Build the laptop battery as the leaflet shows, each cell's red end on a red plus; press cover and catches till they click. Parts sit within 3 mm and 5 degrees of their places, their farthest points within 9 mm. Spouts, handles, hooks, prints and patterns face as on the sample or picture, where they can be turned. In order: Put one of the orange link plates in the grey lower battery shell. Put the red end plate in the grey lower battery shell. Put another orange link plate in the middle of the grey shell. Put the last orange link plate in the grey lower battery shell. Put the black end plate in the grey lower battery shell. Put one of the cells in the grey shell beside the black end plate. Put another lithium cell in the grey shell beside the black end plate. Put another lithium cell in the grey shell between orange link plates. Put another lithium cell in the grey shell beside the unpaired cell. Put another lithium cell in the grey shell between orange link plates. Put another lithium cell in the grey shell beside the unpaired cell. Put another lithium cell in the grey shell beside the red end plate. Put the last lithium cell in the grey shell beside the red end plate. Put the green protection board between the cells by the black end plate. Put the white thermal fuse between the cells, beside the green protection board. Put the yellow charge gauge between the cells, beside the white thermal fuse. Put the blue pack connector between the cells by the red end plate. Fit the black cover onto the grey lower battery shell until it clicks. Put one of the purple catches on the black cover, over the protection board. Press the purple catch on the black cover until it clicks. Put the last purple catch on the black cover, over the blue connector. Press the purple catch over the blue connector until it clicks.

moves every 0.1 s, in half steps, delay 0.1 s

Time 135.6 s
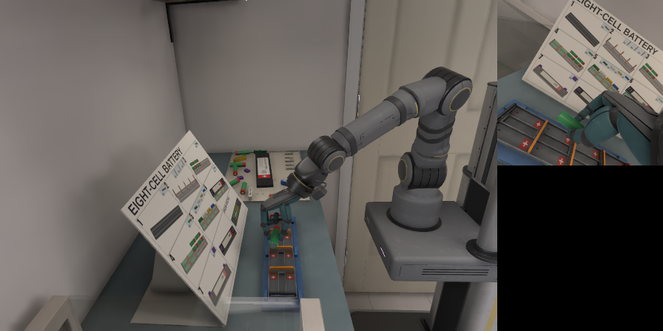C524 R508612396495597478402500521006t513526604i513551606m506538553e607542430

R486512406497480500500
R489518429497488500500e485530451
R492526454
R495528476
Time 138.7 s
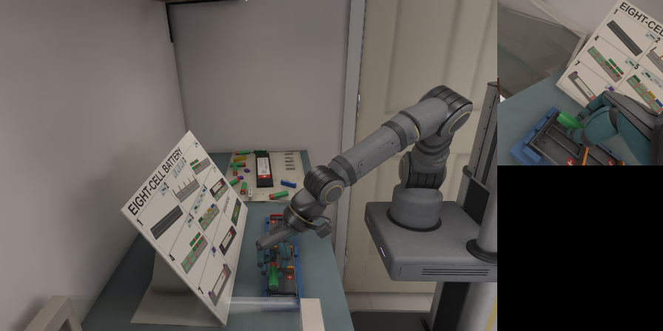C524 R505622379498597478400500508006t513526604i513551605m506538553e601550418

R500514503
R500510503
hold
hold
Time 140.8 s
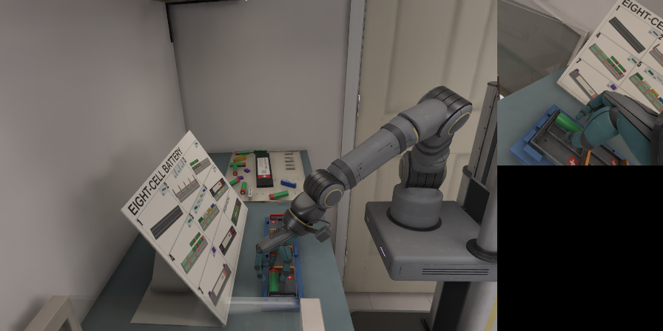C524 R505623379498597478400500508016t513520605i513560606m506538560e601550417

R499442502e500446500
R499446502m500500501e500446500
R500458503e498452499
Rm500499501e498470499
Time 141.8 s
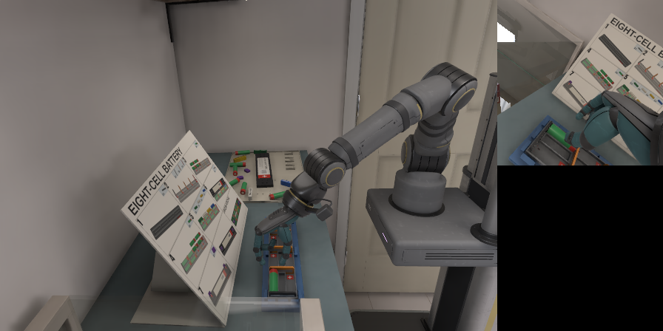C524 R505612378498597478400500508016t513520605i513560606m506536562e600538417

R504498541
R507496570503500500500
R510496593
R511498614508498499500
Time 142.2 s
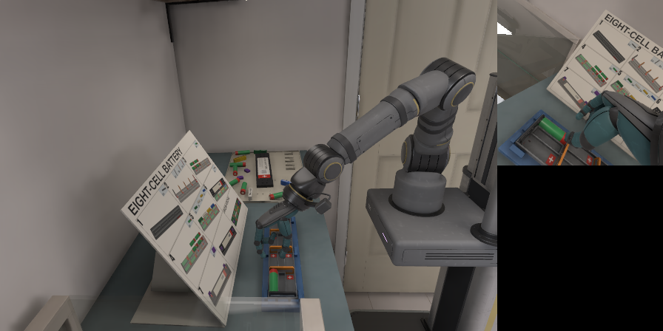C524 R506612386498598478400500508016t513520605i513560606m506536562e601536420

R515498629514498498500
R515498639518496499500
R518498642520496497500
R517500646520496497500
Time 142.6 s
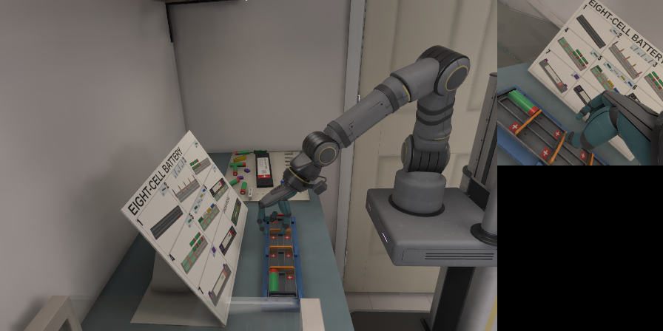C524 R508612407499599485400500507016t513520605i513560606m506536562e603531429

R516500645521496499500
R516500645521496499500e514482568
R517500643521498499500
R518500644521498499500
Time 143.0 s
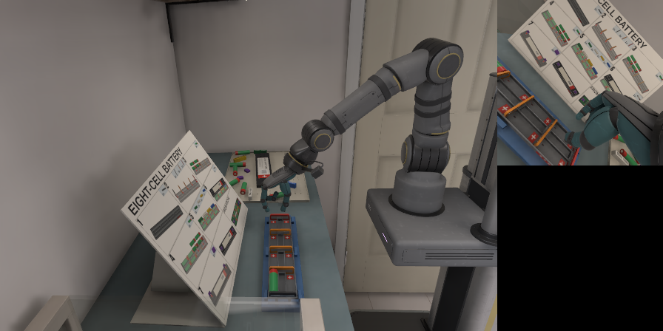C524 R511612431500600497400500504016t513520605i513560606m506536562e605527440

R517502643521498499500
R517502643521496499500
R514502644520496497500e510498550
R508500642518496499500e498500513
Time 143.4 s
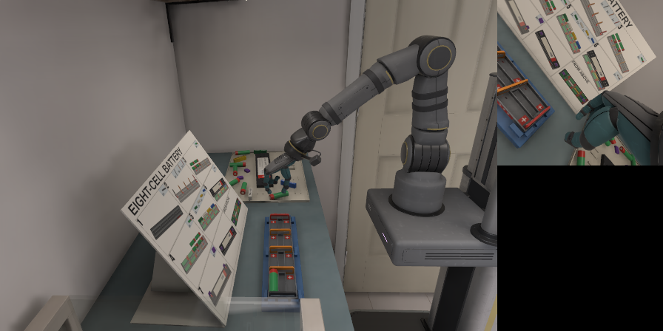C524 R514612455500600508400500502016t513520605i513560606m506536562e608525452

R499498640520498500500
R482498640522498501500
R468502639523496500500
R447504636521496499500e405526473
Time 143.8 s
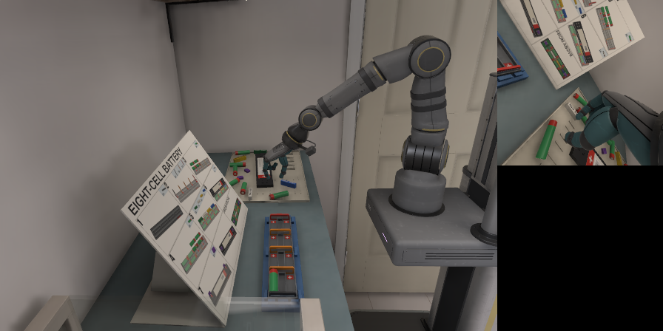C524 R514611478500598519400500501016t513520605i513560606m506536562e606525452

R434504630520496500500e389538481
R422504626520496500500e381552485
R414502620520496503500e379566491
R411502618520496503500e380580497
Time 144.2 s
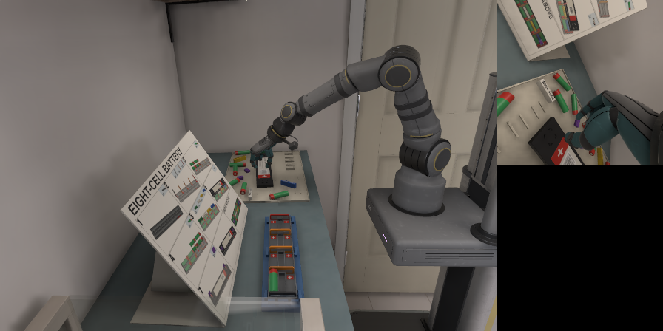C524 R503612499500595530400501499016t513520605i513560606m506536562e589531448

R411500614520496503500e384592505
R415502609519496502500e392600516
R422506599514498501500e403610522
R438514578e415616516
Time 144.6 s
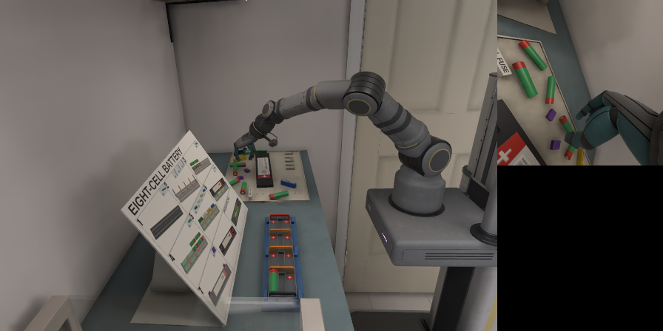C524 R488612518499592540400500497016t513520605i513560606m506536562e569545448

R454520561506500502500e428624506
R465522543e435648496
R473526522503496502500e454626495
R481530506e474586495
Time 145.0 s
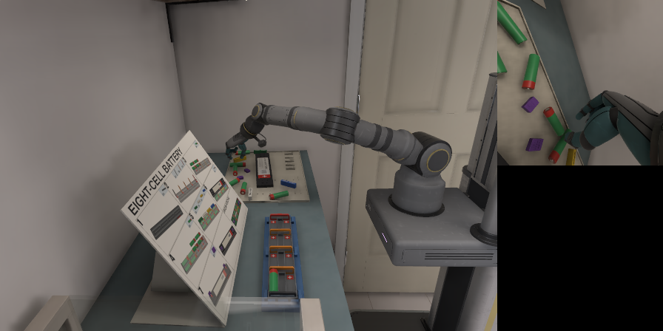C524 R481616529500591542400501498016t513520605i513560606m506536562e556566450

R491528498e489544494
R498522499
R500516500
R500510500
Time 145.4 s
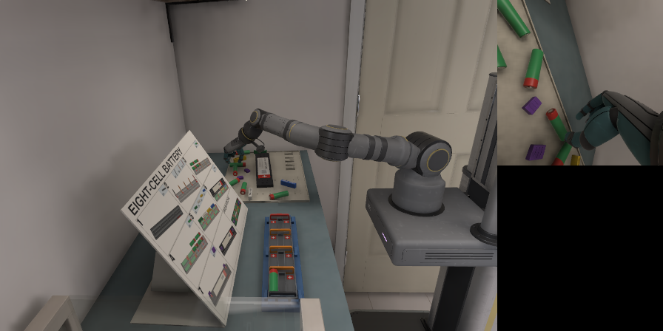C524 R479620529498590543400500496016t513520605i513560606m506536562e552577449

R500506500
hold
hold
hold
hold
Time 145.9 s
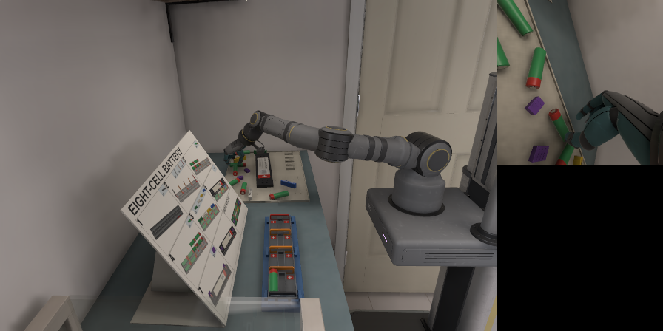C524 R479622529498590543400500496016t513520605i513560606m506536562e552578449

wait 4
R502500501
hold
hold
R500500500
hold
hold
R500506500e503492500
R502514501501502498500e503490500
R502522501e502492501
R502528501e501500498
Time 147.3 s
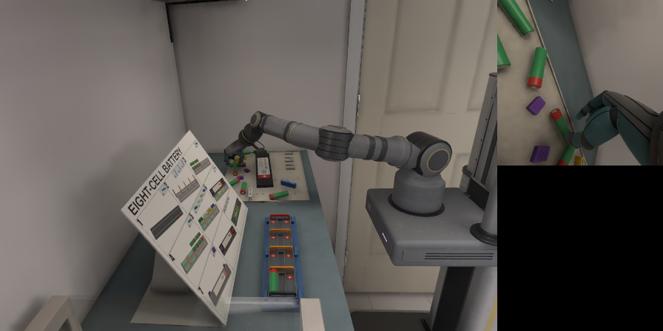C524 R480623529498590543400500496016t513520605i513560606m506536562e552577449

R500528500e500502500
R500526500
R500520500
R500514500
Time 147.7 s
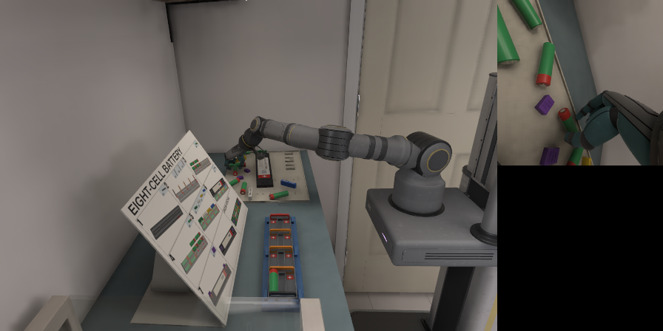C524 R480627529499590544400500497016t513520605i513560606m506536562e552577449

hold
hold
hold
R502500501
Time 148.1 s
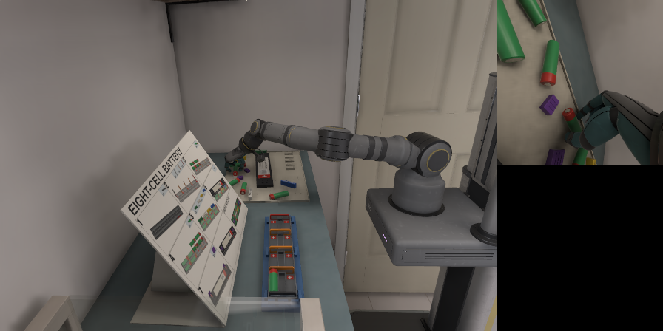C524 R480629529499590544400500497016t513520605i513560606m506536562e552577449

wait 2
R500500500t500505500i500494500
hold
R500502500t500505500i500494500
Rt500504500i500494500
Rt500504500i501494500
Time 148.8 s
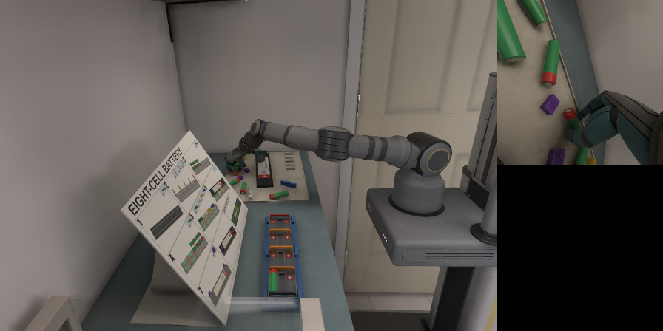C524 R480629529499590543400500497009t513524605i513554606m506536562e552578449

Rt500501500i500498500
Rt500505498i501493497m500500499
R502498501t501510496i502488495m500500497
R502492501t501514495i502486494
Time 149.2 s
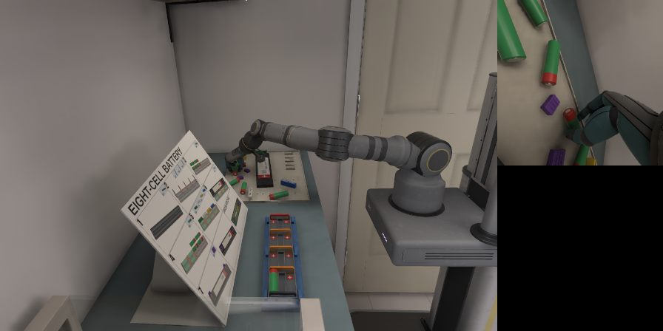C524 R480629529499590544400500497007t513525605i513553606m506536562e552578449

R500480500t501512497i502490497m500500497
R500466500t501508498i501494498m500500497
R500456500t501506499i501496499
R500452500m500500497
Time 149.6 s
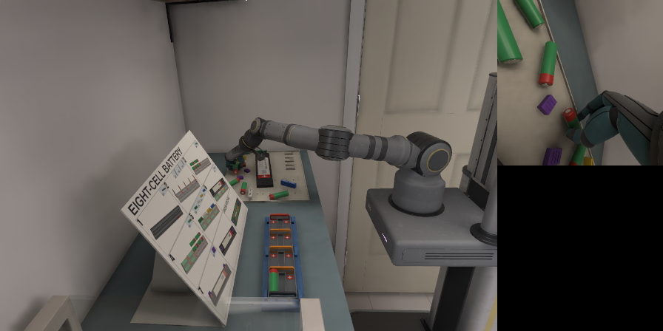C524 R480627529499590544400500497006t513525604i513551605m506537559e552577449

R500456500
R500470500
hold
hold
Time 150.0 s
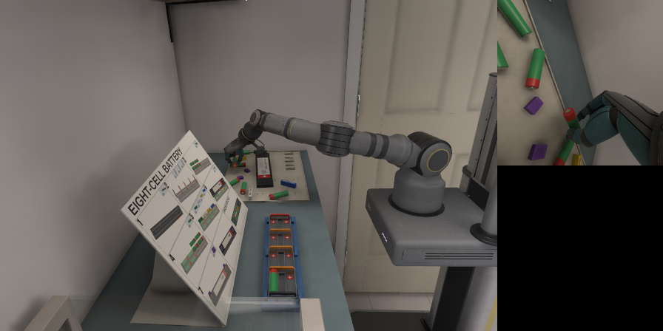C524 R480620529499590544400500497006t513525604i513552605m506537556e553574449

R500498503
R500498503
hold
R500490500
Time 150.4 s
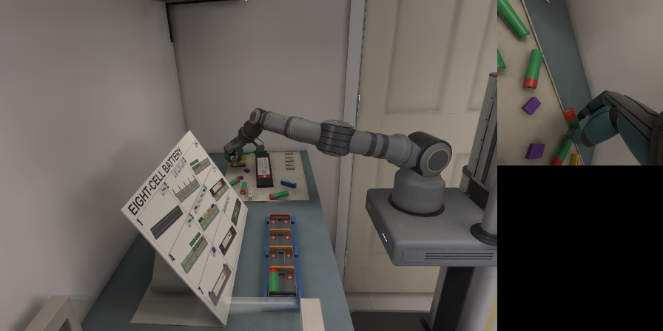C524 R480619529499590543400500497006t513525604i513552605m506537556e553574449

R500474500
R506454495
R514434488499500502500e514458488
R533424473492502501500e522442474
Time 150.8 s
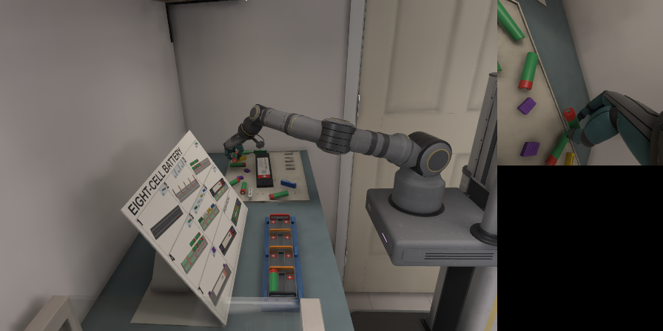C524 R480615528499590544400500497006t513525604i513552605m506537556e553572449

R554418455483504500500
R570422440476506499500
R583430430471508498500t500507498i500493498m500501499
R590438425468508499500t501509498i501492498m500501498
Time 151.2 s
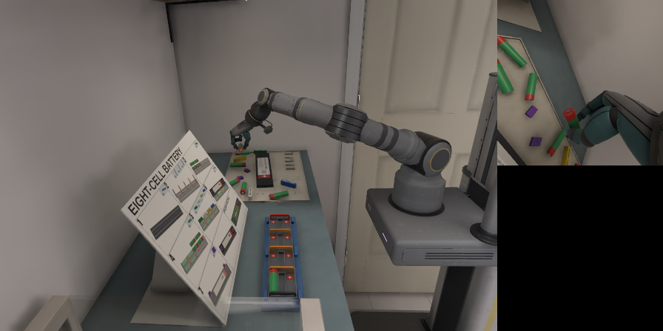C524 R489602521499594535400500499006t513525604i513552605m506537556e558562444

R593442420467508500500t501510497i501490497
R592444422467508500500t501511497i502489497e559446445
R591446423467508500500t501512496i502487496m500500499e559454449
R584450428470506500500t501513496e557462455
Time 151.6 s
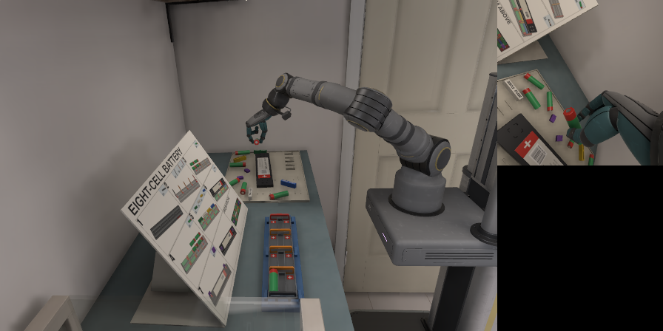C524 R503592507500598518400499503006t513526604i513551605m506538554e567552434

R577454435473506499500i502487495e553468460
R565462444477506500500e547476465
R555468454483504500500e539484469
R542474464488502499500
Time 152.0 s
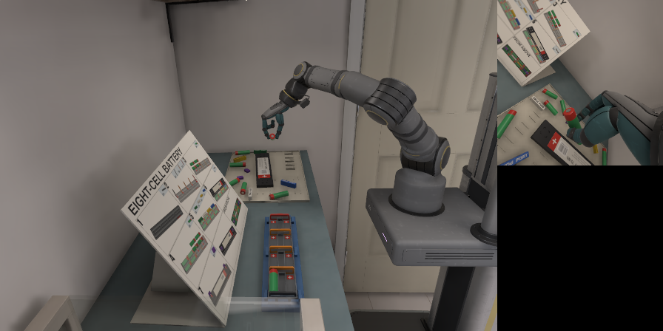C524 R516585496499600504400499507006t513526604i513551605m506538553e576546427

R532480474
R520488483496500499500t501511497i502490497
R510492490t500507498i501494498
Rt500505499i501495499
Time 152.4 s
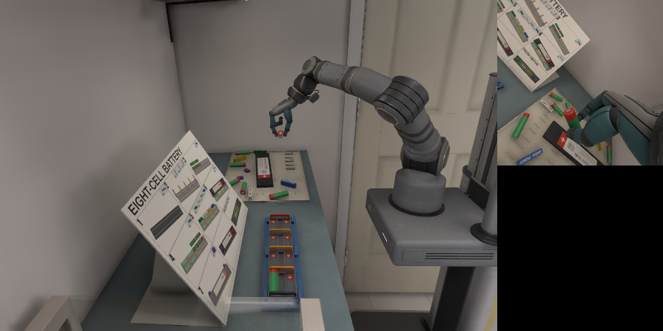C524 R521582492500600500400500507006t513526604i513551605m506538553e580545423

Rm500500501
R499500502
hold
hold
R500496500
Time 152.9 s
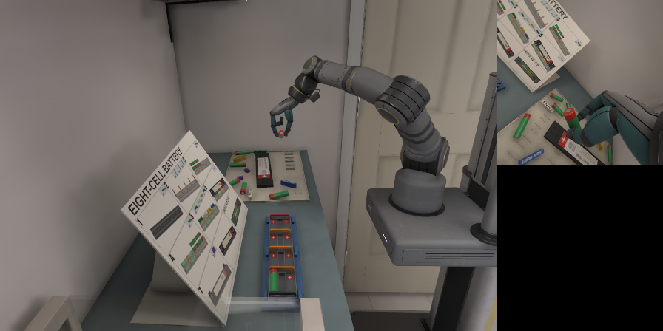C524 R521582491500600500400500507007t513525605i513552606m506537554e581544423

R500484493
R503468482e525484497
R507450475500498500500e544472498
R513434470e560462503
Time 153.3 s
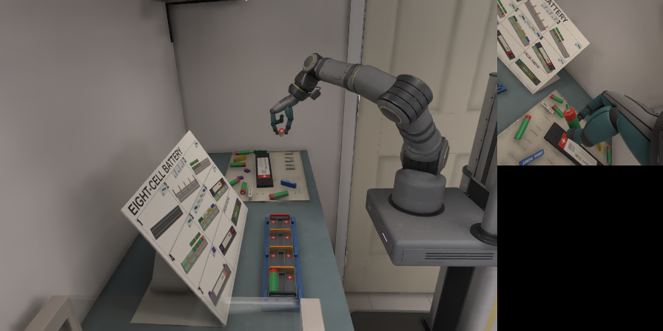C524 R521579490500600500400500507007t513525605i513552606m506537554e582544422

R517426468500498500500e571456509
R522422471e581452516
R525426477t501507498i501493498e586452525
R528434486t501509497i501491497e588454536
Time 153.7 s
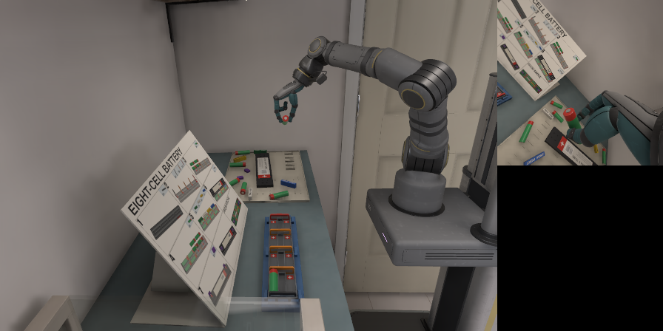C524 R524567484500600500400500506007t513525605i513552606m506537554e593537423

R528446496t501510497i501490497m500500499e586458545
R525460507498502499500t501511497i502488496e579462555
R518476516t501512496i502487495e571468559
R511494521500504500500t501513496e561474562
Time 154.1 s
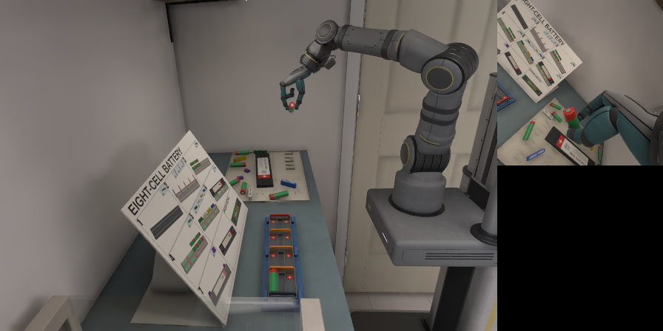C524 R529558483500600500400500507006t513526604i513551605m506538553e608530429

R503512525e548480562
R495526526500504500500e537484561
R487540528e525488559
R481550526t501511497i502490497e516490555
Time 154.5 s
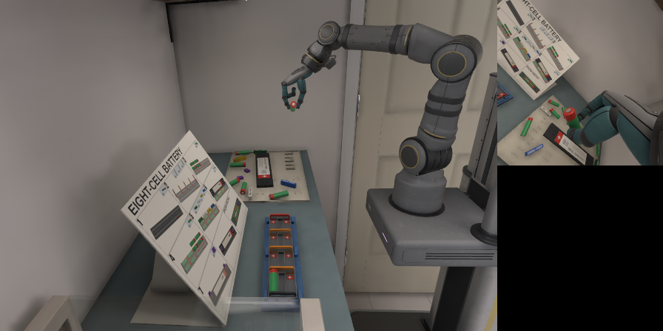C524 R530560487499600500400499509006t513526604i513551605m506537553e617526439

R477558520t500507498i501494498e507494550
R475562516501500498500t500505499i501495499e501496546
R473564512m500500501e495498539
R474562508e492498534
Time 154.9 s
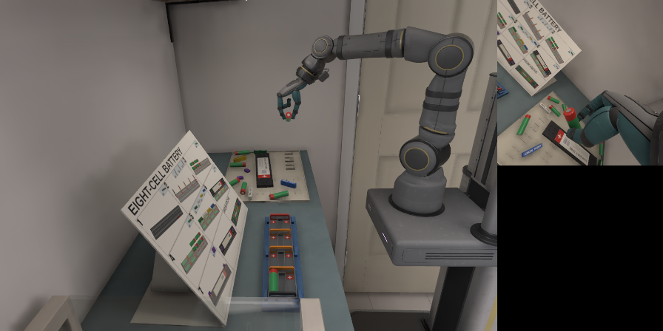C524 R526569491500600500400500509006t513526604i513552605m506537553e618525448

R475558503500498500500e488498529
R479552501e487500523
R482542501500498500500
R487532500
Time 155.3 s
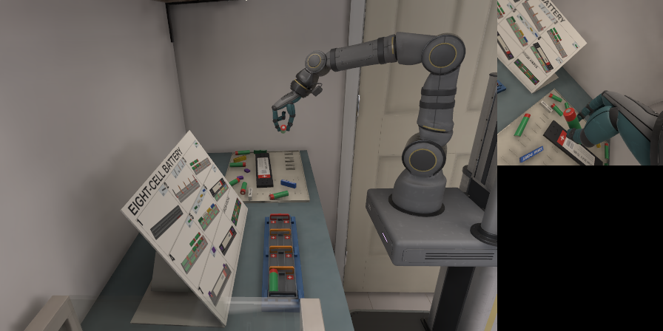C524 R523579491500600500400500509007t513525604i513552606m506537554e617525453

R492518501
hold
hold
hold
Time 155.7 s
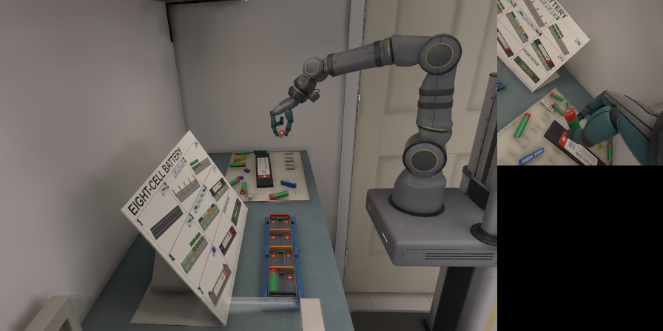C524 R521582491500600500400500508007t513525604i513552606m506537554e615525455

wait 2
R498502483500496500500
R496506462502492501500
R496508439503482500500
R496510426504472501500
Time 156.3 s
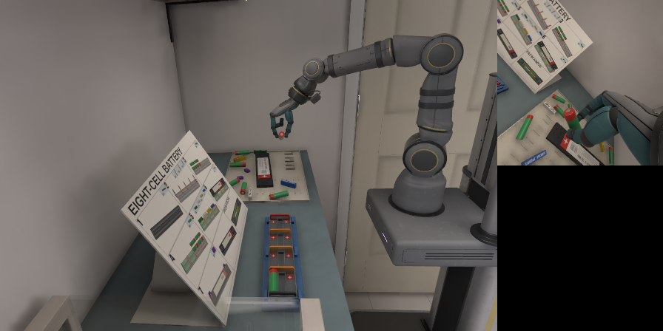C524 R521583488500600500400500505007t513525604i513552606m506537554e616525454

R496510426506460499500
R495510431507454500500
R496510436507452500500
R496508439506452502500
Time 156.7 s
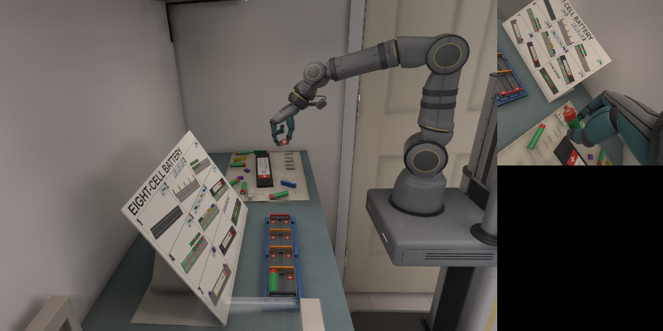C524 R520585476499600504401500484007t513525604i513552606m506537554e618525453

R496508439506452502500
R496508442506450502500
R496508442506450502500
R496508442505450504500
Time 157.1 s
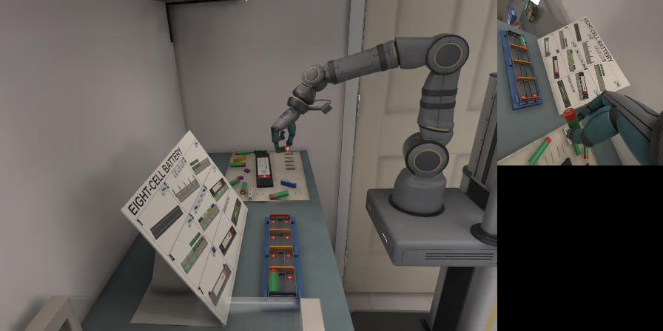C524 R520586466497600507410500457007t513525604i513552606m506537554e617525453

R496508442505452504500
R496508442506452505500
R496508442506452505500
R496510442504450505500
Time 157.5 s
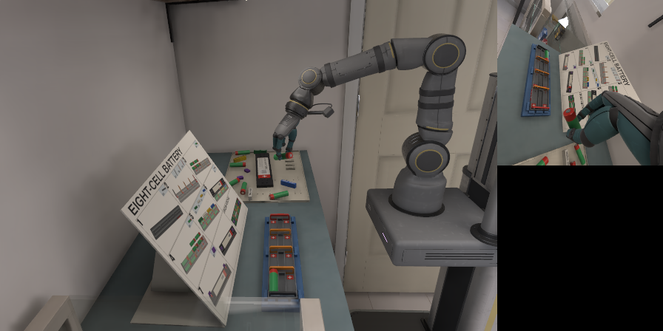C524 R519587456492599510425500434007t513525604i513552606m506537554e615525454

R498510443504450505500
R496508442502452507500
R496508442502452507500
R496508442502452507500t501506498
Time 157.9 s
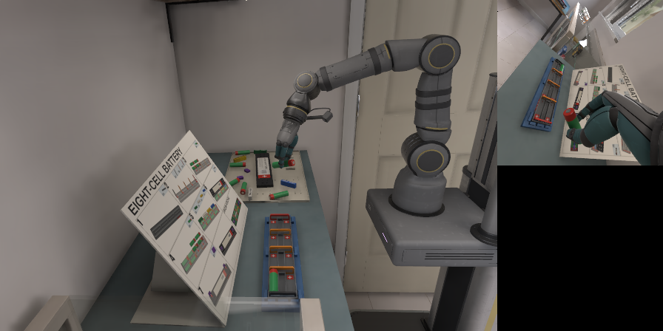C524 R519589447486599509446500416007t513525604i513552606m506537554e612525454

R498508443502450507500
R498508443502450507500
R498508443502452507500
R498510443501452506500
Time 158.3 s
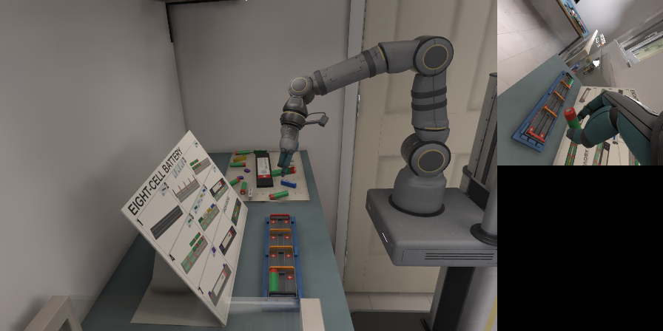C524 R518590437480598506472500404006t513526604i513552606m506537554e608525454

R497508445500452507500
R497508445500450507500
R497508445500450507500
R497508445500452507500
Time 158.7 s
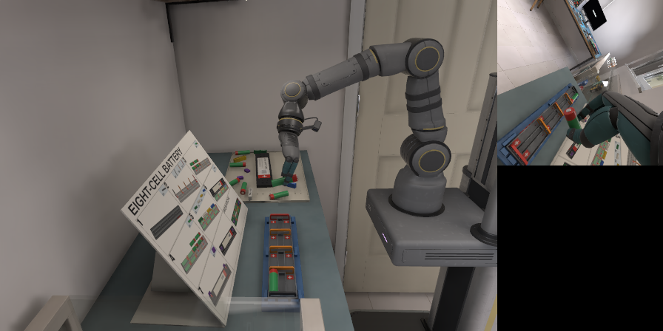C524 R518592427475597500500500400006t513526604i513552606m506537554e603526454

R498510443498452509500
R497508445497452508500
R497508445497452508500
R497508445497450508500
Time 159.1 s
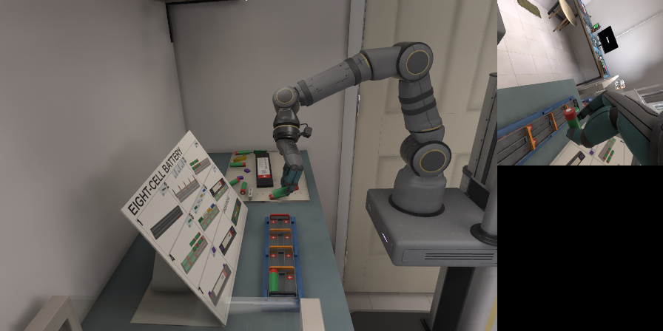C524 R517593417472596492527500404006t513526604i513552606m506537554e596528454

R497508445497452508500
R495508446497452508500
R495508444495452506500
R495510444495450506500
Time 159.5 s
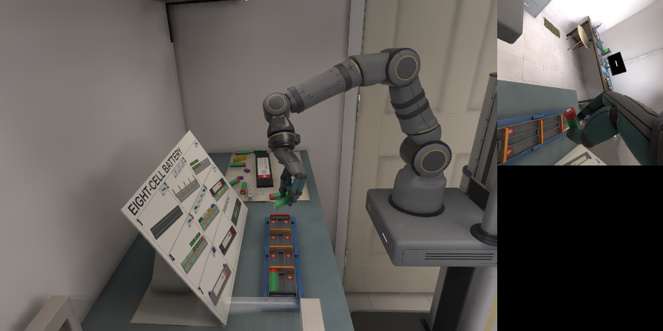C524 R517595408472594483553500415006t513526604i513552606m506537554e589531453

R494510445495450506500
R495508446494452505500t501505499
R495508446494452505500t501506499i501493498
R495510446494452505500t501505499i501494498
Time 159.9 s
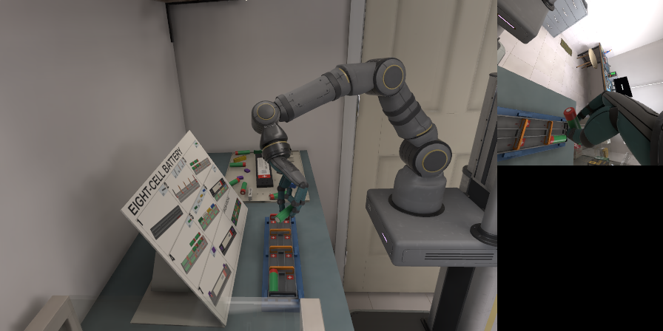C524 R516596398475593472575500433007t514525604i513552606m506537554e580536451

R495514446494452505500i500494498
R495518446495452504500
R494520448493452502500
R493526450493452502500
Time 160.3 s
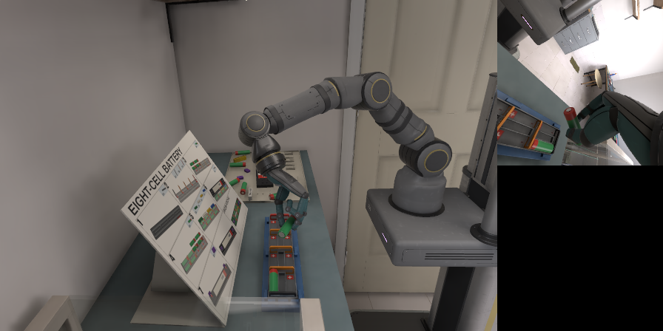C524 R515599389482591463590500457007t514525604i513552605m506537554e571544446

R495538451493452502500
R495552454493454502500t500506498
R497564465493462502500
R499570479494472501500t499506499
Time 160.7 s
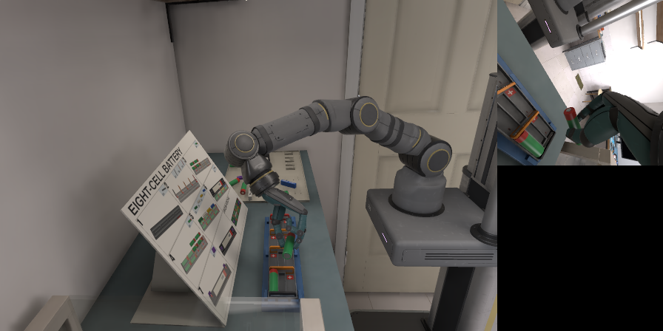C524 R515605380492590456598500482007t514525604i513552605m506537554e562556439

R500564490
R500554497
R500540500
R500530503
